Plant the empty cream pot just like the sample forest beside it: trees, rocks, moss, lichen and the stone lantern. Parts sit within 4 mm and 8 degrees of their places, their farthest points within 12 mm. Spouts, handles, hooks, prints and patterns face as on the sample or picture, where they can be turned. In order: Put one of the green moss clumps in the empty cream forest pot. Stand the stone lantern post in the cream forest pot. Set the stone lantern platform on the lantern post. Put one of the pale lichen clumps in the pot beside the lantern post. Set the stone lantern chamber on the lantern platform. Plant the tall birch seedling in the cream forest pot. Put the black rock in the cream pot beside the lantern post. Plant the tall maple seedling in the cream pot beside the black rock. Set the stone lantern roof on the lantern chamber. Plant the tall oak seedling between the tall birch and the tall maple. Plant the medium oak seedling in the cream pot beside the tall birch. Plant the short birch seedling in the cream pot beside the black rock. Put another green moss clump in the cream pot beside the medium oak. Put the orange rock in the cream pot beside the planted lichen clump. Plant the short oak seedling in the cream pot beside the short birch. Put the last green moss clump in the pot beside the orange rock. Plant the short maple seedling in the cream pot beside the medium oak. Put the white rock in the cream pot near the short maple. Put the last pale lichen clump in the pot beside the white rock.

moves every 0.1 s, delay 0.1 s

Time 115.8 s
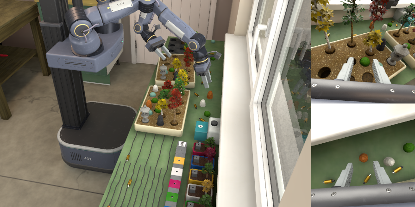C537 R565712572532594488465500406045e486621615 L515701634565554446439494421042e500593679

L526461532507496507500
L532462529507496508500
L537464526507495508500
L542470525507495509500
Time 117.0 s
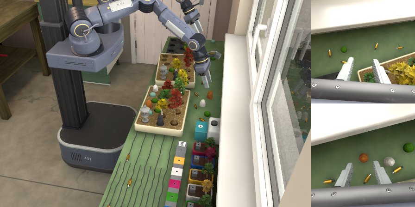C537 R565712572532594488465500406045e486620615 L566687664545586477457498410042e490582700

L533541520505496508500
L529542520505496507500
L525542518504496507500
L518535513503497505500
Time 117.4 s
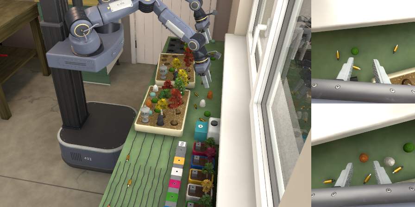C537 R565712572532594488465500406045e486620615 L579704672536592485463499407042e503601699

L510523507502498503500
L503510502
L500503501
hold
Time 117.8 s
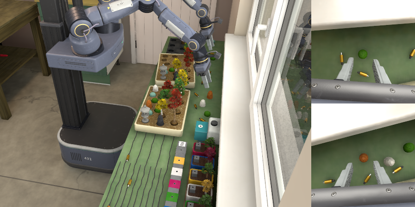C537 R565712572532594488465500406045e486620615 L583713675532594488465500406042e506607698

hold
hold
L501505498
L504512497
L506522496
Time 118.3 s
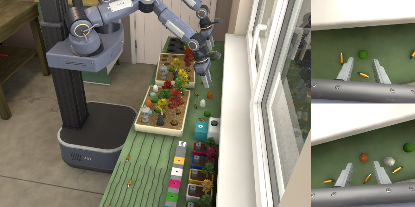C537 R565712572532594488465500406045e486620615 L584715675532594488465500406042e507610698

L508525496500500500497
L507523496
L505517497500500500496
L503513498
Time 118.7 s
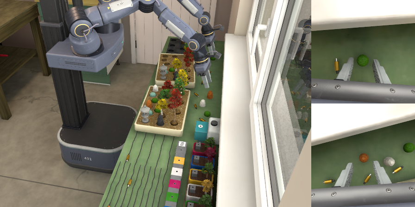C537 R565712572532594488465500406045e486620615 L587725673532594488465500406038e510619696

L502510499500500499497
L502506499
L500502499500500500497
hold
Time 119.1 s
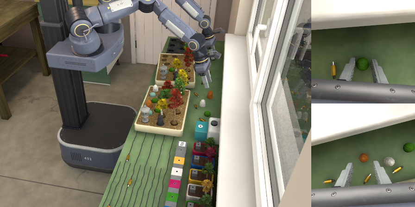C537 R565712572532594488465500406045e486620615 L588728673532594488465500406032e510622695

L499498500500500500497
L499499500
L499499500500500500497
L498496500
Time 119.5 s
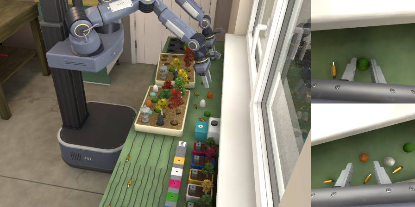C537 R565712572532594488465500406045e486620615 L588728673532594488465500406029e510623695

L496491501
L488485503500502499500
L475480508500504499500
L462478513500505500500
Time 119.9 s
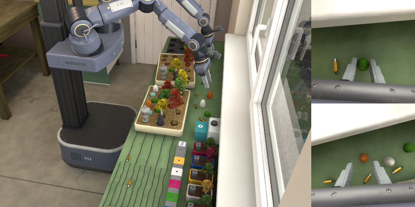C537 R565712572532594488465500406045e486620615 L583723675532594487462500407028e508615698

L453476515500506500500
L448476514500508500500
L444476512500509501500
L444478507500509501500
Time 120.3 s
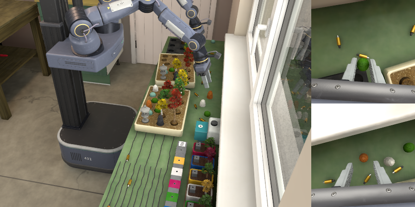C537 R565712572532594488465500406045e486620615 L563714680531594484453500412028e499597707

L443478501500509501500
L444482492500509500500
L447486481500510500500
L452494469500509501500
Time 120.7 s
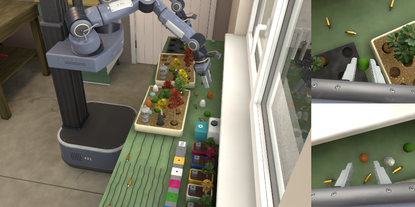C537 R565712572532594488465500406045e486621615 L541707677528594480442500418028e489584709

L459502461501508501500
L468508462501507500500
L478510472500504500500
L488508486
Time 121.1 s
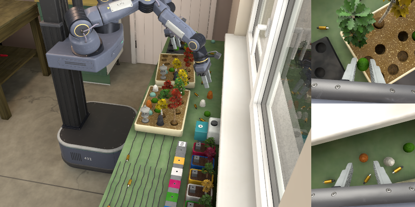C537 R565712572532594488465500406045e486621615 L528709663526594478435500424028e490581694

hold
hold
hold
hold
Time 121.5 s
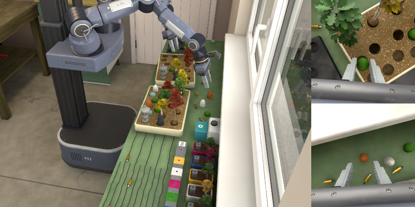C537 R565712572532594488465500406045e486621615 L527710662526594478435500424028e491581693

hold
L499506499
L500513499
L500516499
L500515500
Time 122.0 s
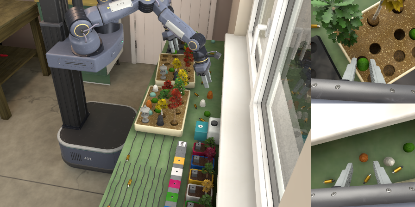C537 R565712572532594488465500406045e486621615 L527714662526594478435500424028e494585691

L498513500
L499510500
L499505500
hold
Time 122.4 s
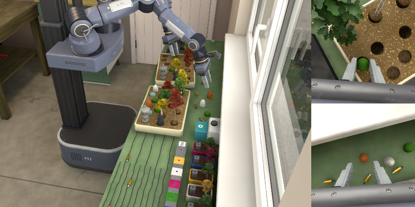C537 R565712572532594488465500406045e486620615 L527719662526594478435500424028e497588690

hold
hold
L499500500500500500509
hold
hold
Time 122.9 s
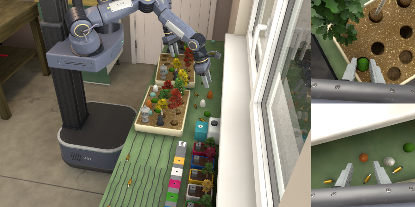C537 R565712572532594488465500406045e486621615 L527719662526594477435500424028e497588690

hold
hold
hold
R499500500 L499498499
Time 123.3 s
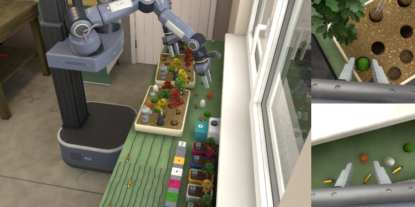C537 R565712572532594488465500406045e486621615 L527719662526594478435500424037e497588690

R501506499 L498492500
R503513498 L497484503
R506521496 L497471507500495499500
R508526496500500500497 L497461511499490499500
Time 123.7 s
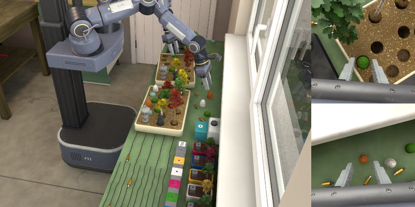C537 R566716571532594488465500406045e487623614 L527715663526594478436500423037e495586691

R507524496 L498453514499485498500
R505519498 L501449519498482497500
R504513498 L505452523498481497500
R503510498500500499497 L510461529499482497500
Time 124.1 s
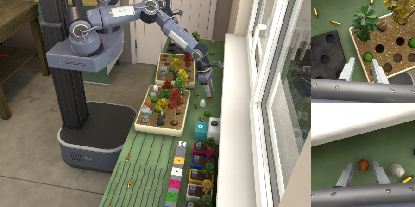C537 R569726570532594488465500406042e490633609 L527694671535592483457500410037e476569695

R501506499 L517474535500483497500
R500502500500500500497 L522485537500484497500
L519496531499488498500
R499499499500500500497 L514502521500492499500
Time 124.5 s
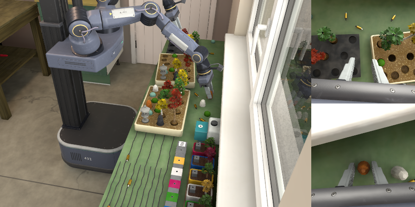C537 R570728570532594488465500406036e490635609 L535687685541591490477500403037e471566699

L507504510
R499499499500500500497 L502501502500499499500
R499499500
R499499500500500500497
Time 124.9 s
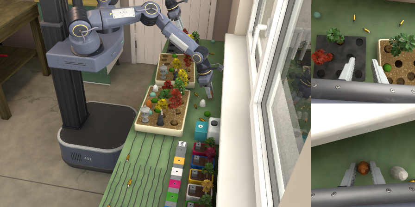C537 R570728570532594488465500406030e490635609 L537688688542591492481500402037e472567700

hold
hold
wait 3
R498491500
R496482500
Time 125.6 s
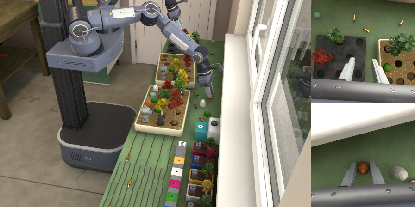C537 R570728570532594488465500406029e490635609 L537688688542591492480500402037e472567700

R492467501500501499500e496469506
R486457501501501498500e492459510
R482448502503501496500e488450510
R478450503505501494500
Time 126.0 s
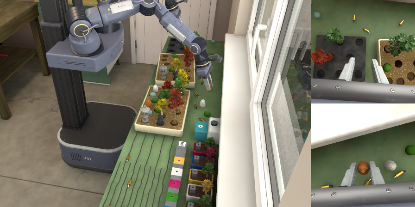C537 R565711570534593489464503407029e486618613 L536688688542591492480500402037e472567700

R476449506508500491500
R473452509510499489500
R470455512511499487500
R466458516511499486500
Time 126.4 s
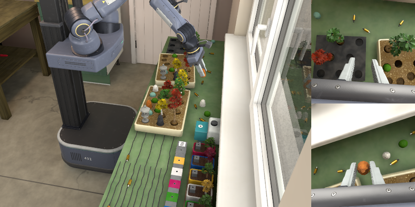C537 R554691574548588502466520408029e476591609 L537688688542591492480500402037e472567700

R462465520510499487500
R460471524508499489500e463456482
R457480529506501491500e466469500
R457489532504503494500e470481520
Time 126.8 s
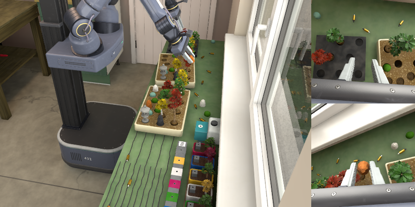C537 R541680582561579511471535411029e464575601 L536688688542591492480500402037e473567700

R458500535501505499500e474491534
R460508537498506504500e475497542
R465517537495507508500e480502539
R469523536494509511500e485503527
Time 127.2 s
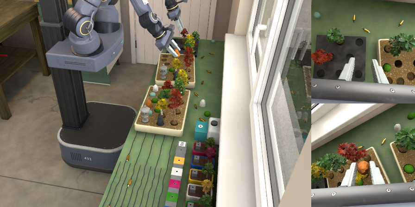C537 R522682598560580505463533413029e450570617 L536688688542591492480500402037e473567700

R474527535493510513500
R477529534493510514500
R482530533493509515500
R485532534493509515500
